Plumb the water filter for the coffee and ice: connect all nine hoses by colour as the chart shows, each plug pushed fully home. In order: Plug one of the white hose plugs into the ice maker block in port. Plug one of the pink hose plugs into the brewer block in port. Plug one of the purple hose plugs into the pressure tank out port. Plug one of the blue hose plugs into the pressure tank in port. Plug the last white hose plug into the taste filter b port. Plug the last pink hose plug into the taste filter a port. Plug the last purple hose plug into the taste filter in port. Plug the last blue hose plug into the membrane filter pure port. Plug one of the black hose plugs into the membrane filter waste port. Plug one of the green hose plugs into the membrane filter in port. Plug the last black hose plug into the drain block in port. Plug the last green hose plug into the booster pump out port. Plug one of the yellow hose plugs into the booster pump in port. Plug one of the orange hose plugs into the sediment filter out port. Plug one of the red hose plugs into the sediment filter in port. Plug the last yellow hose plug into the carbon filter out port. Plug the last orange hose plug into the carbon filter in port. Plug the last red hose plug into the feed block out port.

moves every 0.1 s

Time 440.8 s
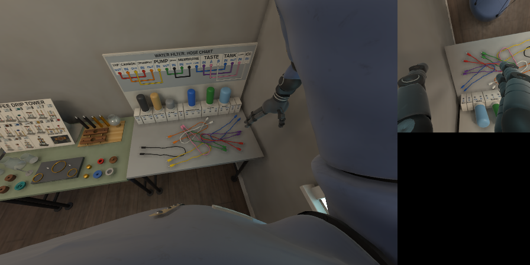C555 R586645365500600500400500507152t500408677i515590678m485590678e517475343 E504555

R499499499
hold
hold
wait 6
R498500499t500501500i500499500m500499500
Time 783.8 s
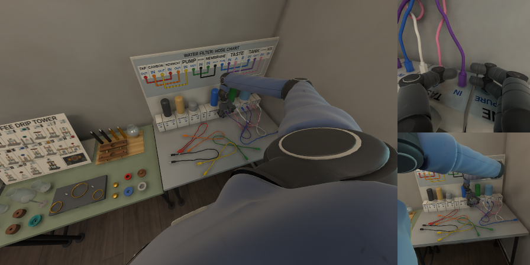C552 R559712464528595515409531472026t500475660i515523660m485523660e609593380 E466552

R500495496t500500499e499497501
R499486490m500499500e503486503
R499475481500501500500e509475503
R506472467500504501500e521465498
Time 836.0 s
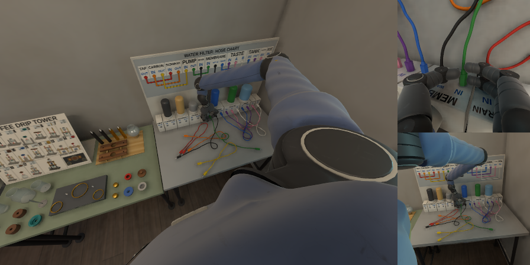C552 R523712452528595515409531471012t500481659i515512659m485518660e582574397 E466552

Rt500492501i500515500m500508500
Rt500494500
R500497498t500498499i500503500m500502500
R500495497
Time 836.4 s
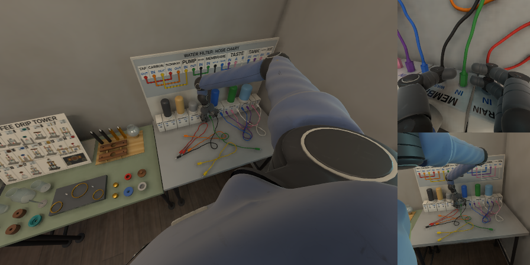C552 R523712452528595515409531471027t500474659i515524660m485524660e582574397 E466552

R498486490
R498476481500499500500
R502473466500496501500
R505476452499492501500e528487492
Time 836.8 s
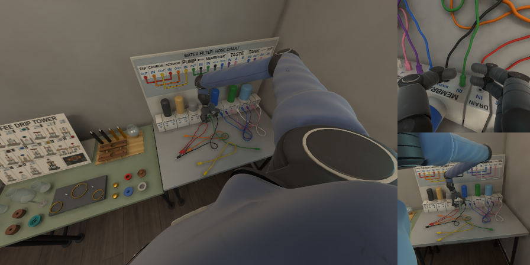C552 R523704443527595516410530469026t500475658i515524660m485524660e590570395 E466552

R492484447499484500500
R474492449499476500500
R464498452498474500500
R460499454497473500500
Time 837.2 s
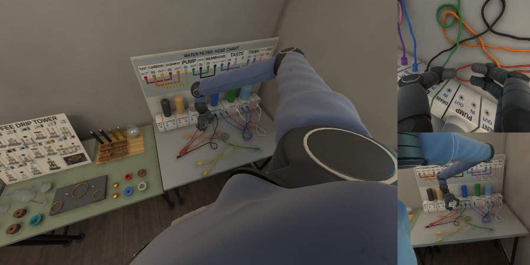C552 R511699420519595523428529437026t500475658i515523660m485524660e593569395 E466552

R460499456497473501500e486504504
R460499456498474501500e484504505
R459499456498474501500e481504506
R459499455498473501500
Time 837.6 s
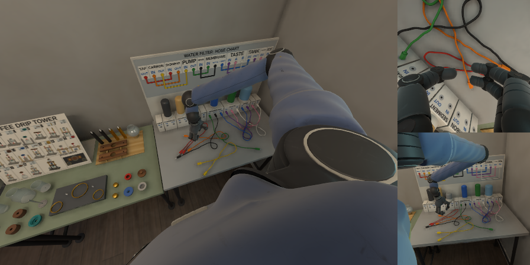C552 R493700400507596526460527412026t500475658i515523660m485524660e584570397 E466552

R459499455498473500500
R460499456498474500500
R459499457498473500500e474506506
R460500456497473500500e470505505
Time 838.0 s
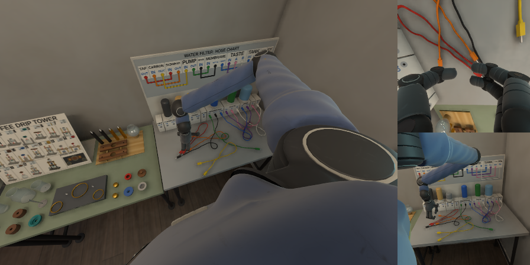C552 R477700383498597525494525403026t500475658i515523660m485524660e570574400 E466552

R459500456497473500500e469507504
R461503459498473500500
R472519469498475500500
R484535481498479500500
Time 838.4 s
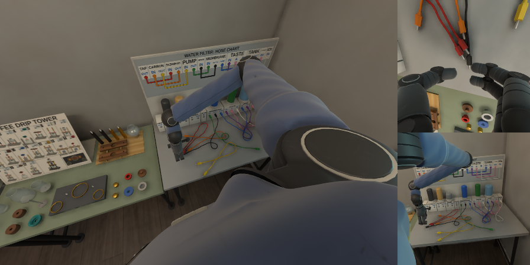C552 R460706365490598519538521410026t500475658i515523660m485524660e556579402 E466552

R494535492499487500500
R500527498500494500500
R501514499500498501500
hold
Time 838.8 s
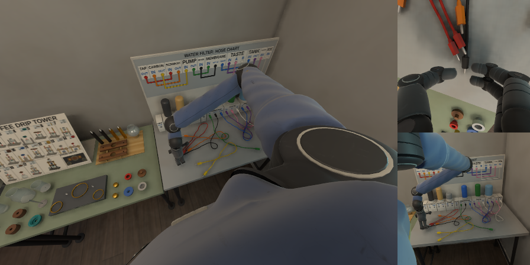C552 R459716364488598517546521414026t500475658i515523660m485524660e556587399 E466552

hold
R500499499500500500500
R501501499499499500500e503497500
R502503499e504499499
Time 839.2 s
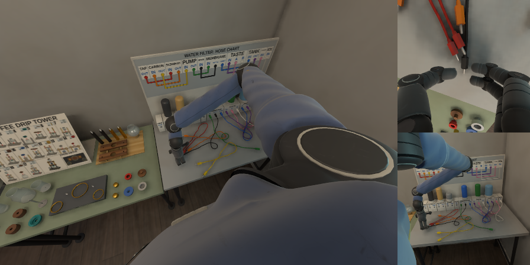C552 R459717364488598516547520414026t500475658i515523660m485524660e556586400 E466552

R501504499499499500500
R502504498
R502504498499499499500
R501504499
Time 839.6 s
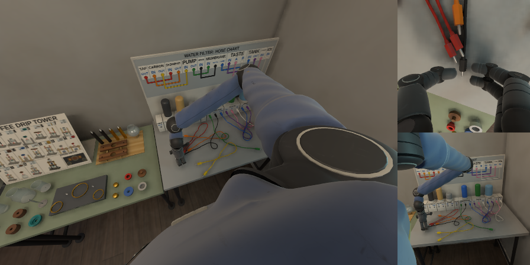C552 R460719364489598515548518414026t500475658i515523660m485524660e557587399 E466552

R500504499
R500504498
R500504498
R499504499
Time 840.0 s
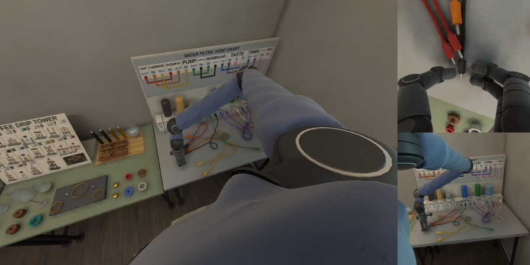C552 R460721364489598514548518414026t500475658i515523660m485524660e557589399 E466552

R499504499
R500504499
R500504499
R500504499
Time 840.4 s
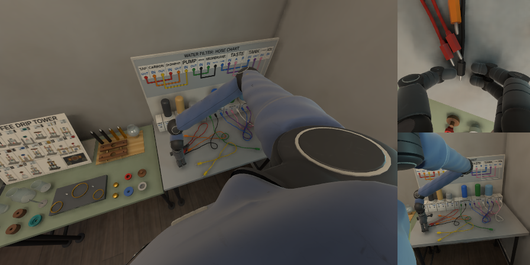C552 R460724364489598514548518414026t500475658i515523659m485523660e557590399 E466552

R500498499
Ri500501502
hold
hold
hold
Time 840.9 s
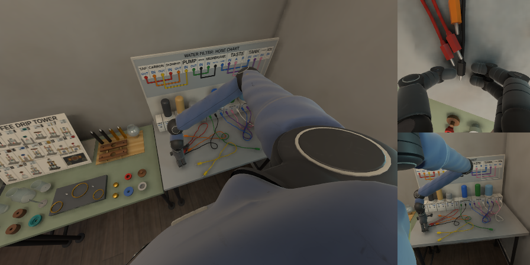C552 R460723364489598514548518414026t500475658i515523660m485524660e557590399 E466552

hold
R502499495501497500500
R504498491501495500500
R505498490500494500500
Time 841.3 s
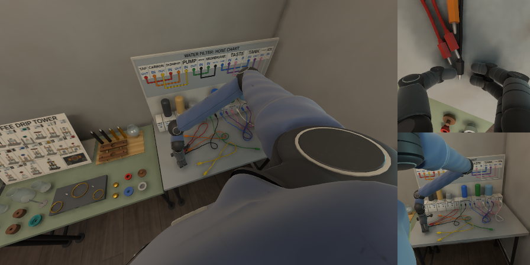C552 R461723362488598515552519417026t500475658i515523660m485524660e558590399 E466552

R506499490500494500500
R506499490500494500500
R506499490500494500500
R506499490500494500500
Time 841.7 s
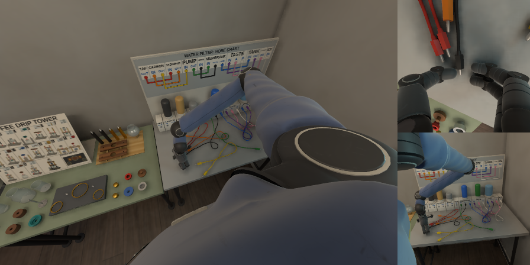C552 R464723358487598513560519422026t500475658i515523660m485524660e560590398 E466552

R506499490500494500500
R506499491500495500500
R506499492500495501500i500500499
R504499495
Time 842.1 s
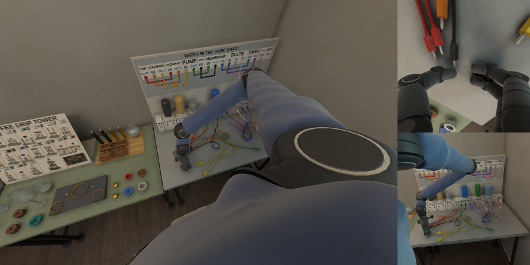C552 R467723355485598512566519427026t500475658i515523660m485524660e564590398 E466552

R501499498500499500500
Ri500501500
R499498498
hold
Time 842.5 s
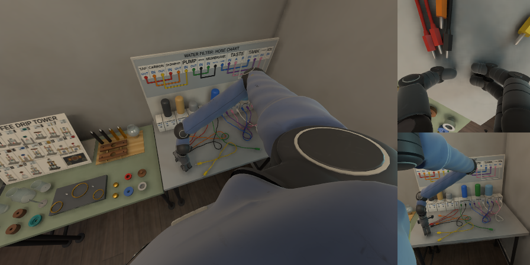C552 R467723354485598512566519427026t500475658i515523659m485524660e564590398 E466552

hold
hold
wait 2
R500493499
R500488499
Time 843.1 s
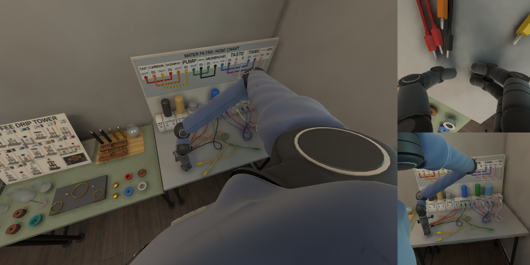C552 R467721354485598512566519427026t500475658i515524660m485524660e564590398 E466552

R500486499e501489503
R499487499e500490503
R499491499
hold
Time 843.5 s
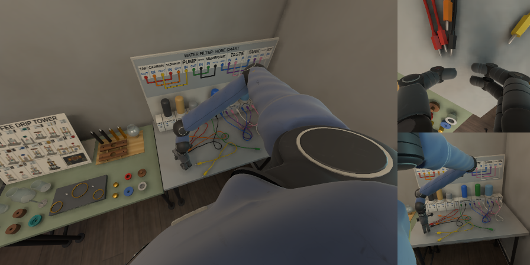C552 R467717355485598512566519427026t500475658i515524660m485524660e564586399 E466552

hold
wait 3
R499499498
hold
hold
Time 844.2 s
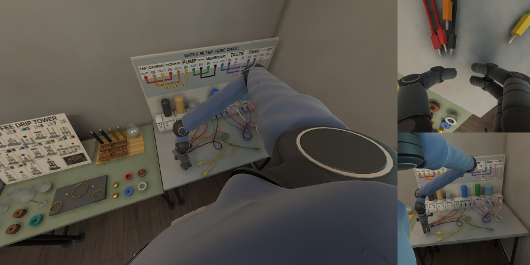C552 R467717354485598512566519427026t500475658i515524660m485524660e564586399 E466552

hold
R504496506500502500500
R508494515501504500500
R511495522501505501500
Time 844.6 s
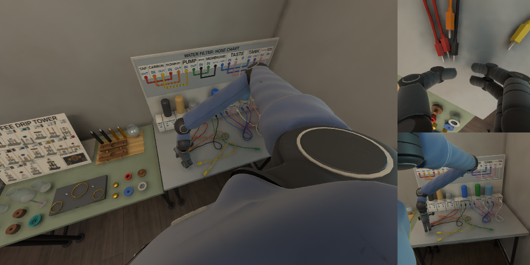C552 R469716359485598513563520425026t500475658i515524660m485524660e567585399 E466552

R513497524501505501500
R511498520501504500500
R507499515501503500500
R503499507
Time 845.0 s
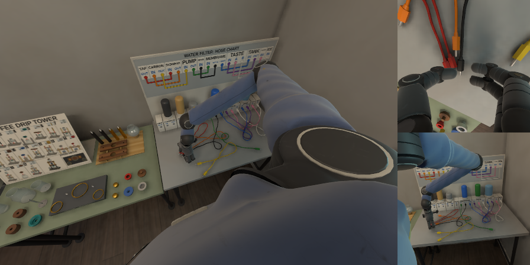C552 R473716368486598515559520422026t500475658i515524660m485524660e574583398 E466552

R501499501
hold
hold
R500500499
R500502500
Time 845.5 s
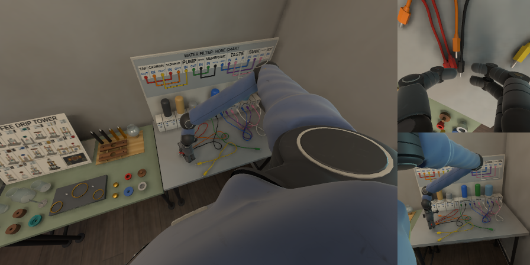C552 R473717368486598515559521422026t500475658i515524660m485524660e575583397 E466552

R500503500
R500504500
R500504500
R500504499
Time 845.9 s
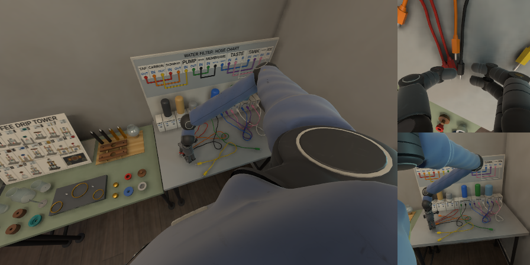C552 R473719369486598515559520422026t500475658i515524660m485524660e575584397 E466552

R500504499
R500504499
R499504499e500500500
R499504499
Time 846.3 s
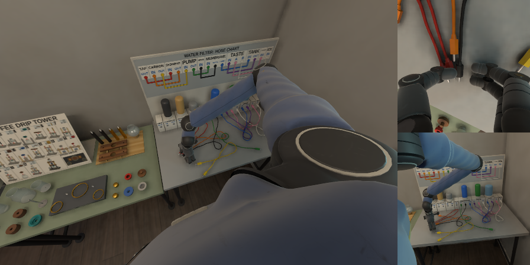C552 R473722369486598515559521422026t500475658i515524660m485524660e575585397 E466552

R500504499
R500504498
R500498499t500500501
hold
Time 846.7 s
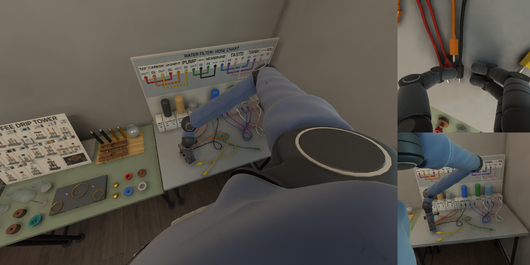C552 R473722369485598515559521422026t500475658i515524660m485524660e575586397 E466552

hold
hold
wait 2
R500499497
R501500496500499500500
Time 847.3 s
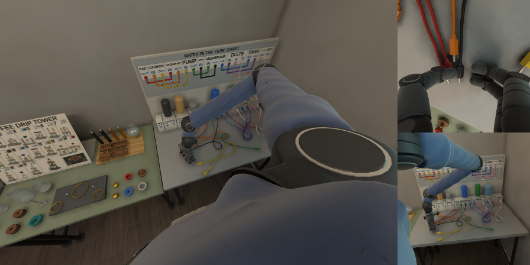C552 R473722368486598515559521422026t500475658i515524660m485524660e575586397 E466552

R502500496500498500500
R503500496500497500500
R503500496
R503500495500498500500
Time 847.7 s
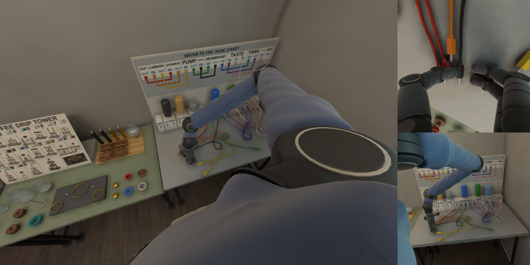C552 R474723367485598515561521424026t500475659i515524660m485524660e576586396 E466552

R504500493500496500500
R506499492500495500500
R507499491500494500500
R507499491500494500500
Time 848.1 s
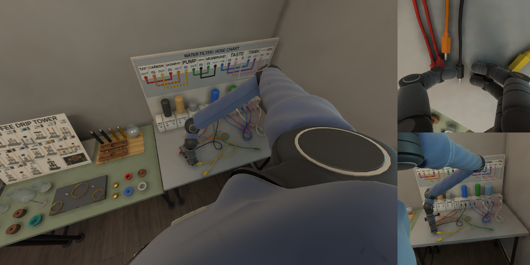C552 R477723364484598513567521429026t500475659i515524660m485524660e579586396 E466552

R507499492500494500500
R507498492500494500500
R507498492500494500500
R507499492500495500500
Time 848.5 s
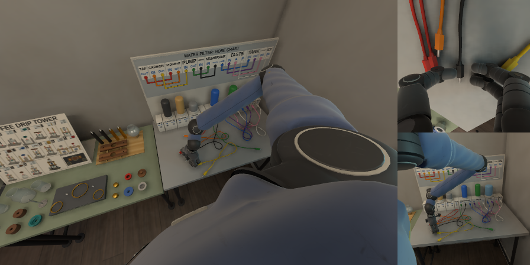C552 R480723361483598512573521435026t500475659i515524660m485524660e583585395 E466552

R504499495500497500500
hold
hold
hold
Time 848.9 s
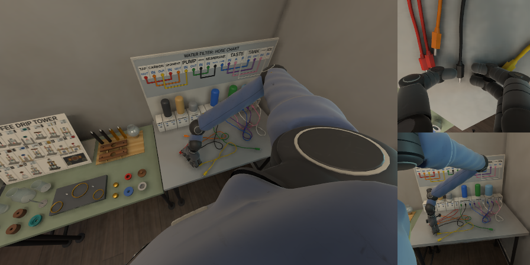C552 R481723360483598511575521437026t500475659i515524660m485524660e584585394 E466552

hold
hold
R500497498
R500495498
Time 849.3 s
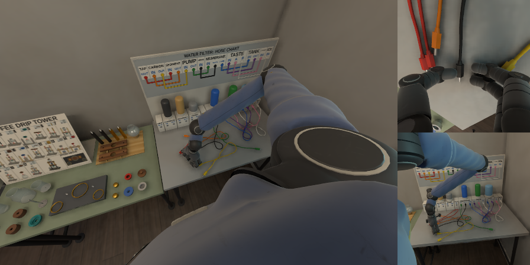C552 R481723360482598511575521437026t500475659i515524660m485524660e584585394 E466552

R500494499
R500493499
R500493499
R500494499500499500500e501495500
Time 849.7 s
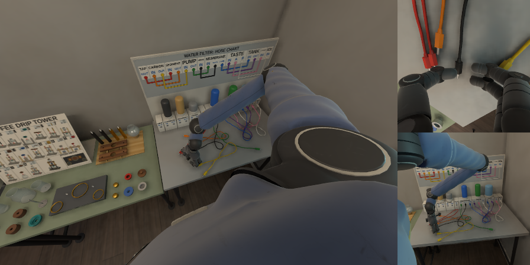C552 R481720360482598511575521437026t500475659i515524660m485524660e585584394 E466552

R499496501498496497500e494492504
R499497504496492494500
R500499506496490493500
R500500505495490492500
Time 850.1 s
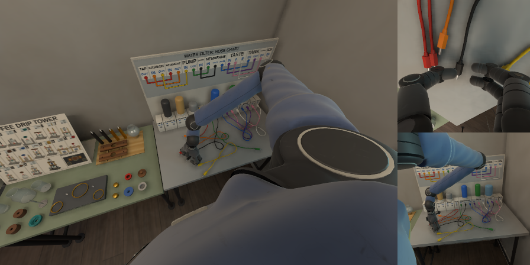C552 R482720362488599505582513445026t500475659i515524660m485524660e580581397 E466552

R499499505495490492500
R499498504496490493500
R500501502497493495500
R500503501
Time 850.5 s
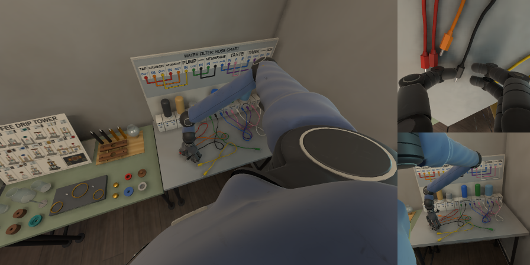C552 R482721364498600498590501457026t500475659i515524660m485524660e573579399 E466552

R500504499
R500504498
R500504499
R499504499
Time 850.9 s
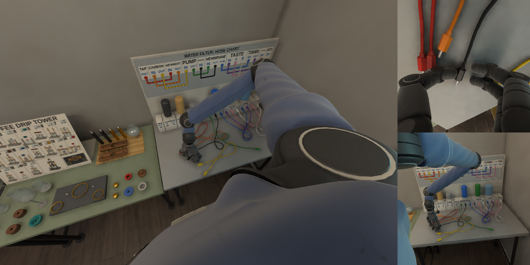C552 R482723364498600498590501457026t500475659i515524660m485524660e572581399 E466552

R499505498
R500505498
R500504499
R500498499i500500501
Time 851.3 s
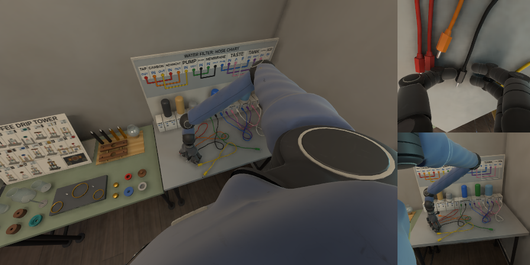C552 R482725364498600498590501456026t500475658i515524659m485523660e571582399 E466552

hold
R500499499
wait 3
Rt500502500i500498501m500498500
R501499501t500505500i500495500m500495500
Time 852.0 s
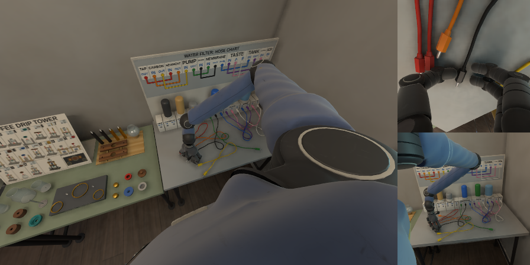C552 R482725364498600498590501456024t500476659i515523660m485523660e571582398 E466552

R502499503
Rt500504500i500495500m500495500
R500499500t500503500i500495500m500495500
R500499499t500503500m500495500
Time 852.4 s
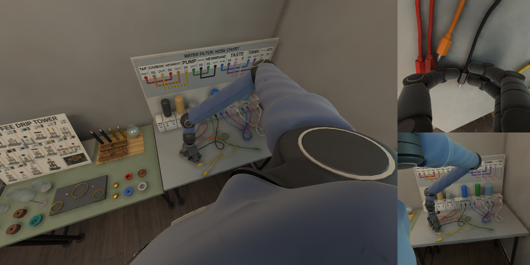C552 R483725365498600498590501456013t500481659i515517660m485517660e572582398 E466552

R500500499t500503500i500495500m500495500
R500501498t500498500i500495500m500499500
Rm500501500
Ri500495500
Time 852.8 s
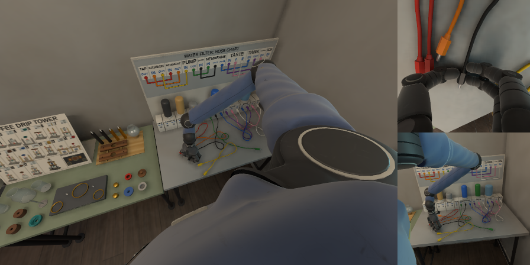C552 R483725365498600498590501456013t500479659i515514660m485515660e572582398 E466552

R499502499i500495500m500501500
hold
R499501499t500502500i500499500m500499500
Rt500508497i500496498m500494498
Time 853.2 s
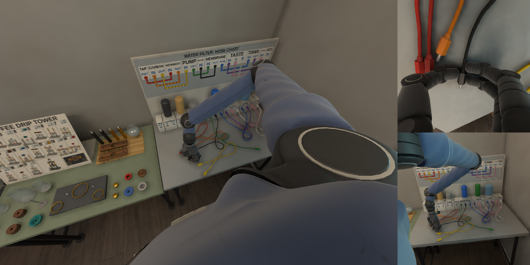C552 R483725365498600498590501456012t500479658i515511660m485516660e572582399 E466552

Rt500513493i500492495m500490495
Rt500515492i500489494m500488494
Ri500489495
hold
R500501498
